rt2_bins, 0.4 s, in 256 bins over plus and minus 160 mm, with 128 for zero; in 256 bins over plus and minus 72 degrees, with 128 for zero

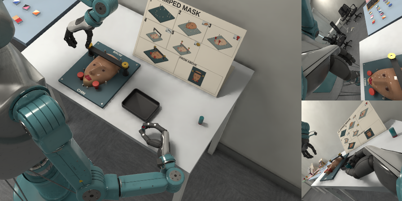R 346 -318 54, -20 97 -11, 98 20 2, 9, tips 15 35 123, 23 59 125, 6 60 124. L 366 53 209, -11 -4 -99, 67 -75 -4, 31, tips 15 -24 124, 24 -70 125, 6 -70 126. Base. Camera -46 -733 1154, 38 38 -84, 72 -69 2

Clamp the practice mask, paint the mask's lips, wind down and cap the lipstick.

0 128 128 128 128 128 128 217 128 117 131 129 135 129 128 135 130 128 128 128 128 128 128 171 128 128 128 128 128 128 128 128 128 128 128 128
